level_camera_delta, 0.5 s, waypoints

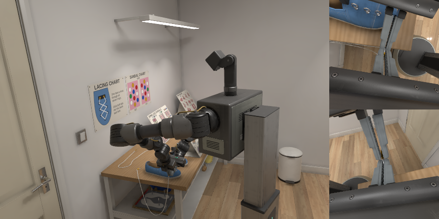R -15 774 1348, -43 51 -74, -88 -7 46, 2. L -25 757 1327, 14 90 41, 89 7 -46, 5. Base. Camera 852, -2 25 97, 100 7 0

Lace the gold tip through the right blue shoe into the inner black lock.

R501499501500500500498 L497501497498500501515 B500500500
